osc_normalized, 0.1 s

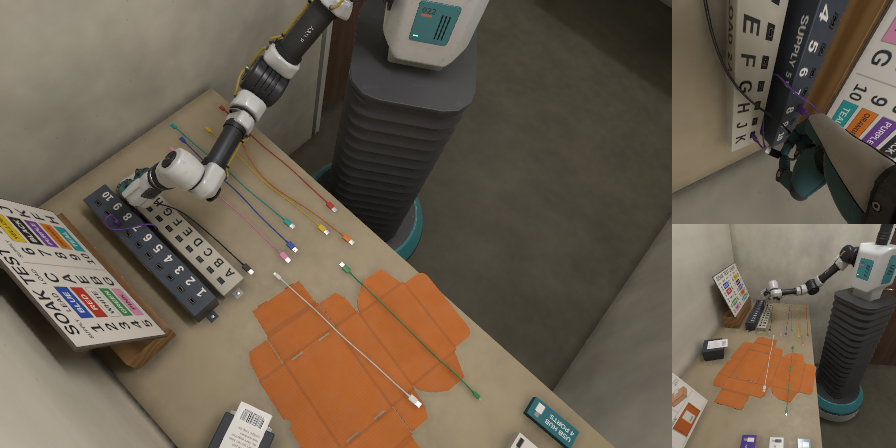R 390 -647 952, -54 -71 -45, 80 -27 -53, 0, tips 16 39 106, 19 52 109, 7 44 66, -10 42 59, -22 41 54. Base. Camera 904 -181 2041, -41 4 -91, -14 98 11

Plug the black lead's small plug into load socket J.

[-0.047, -0.040, 0.000, 0.001, -0.002, -0.019, 1.00, 0.000, 0.000, 0.000, 0.000, 0.000, 0.000, 0.000, 0.000, 0.000, 0.000, 0.000, 0.000, 0.000, 0.000, 0.000, -0.011, 0.006, 0.024]
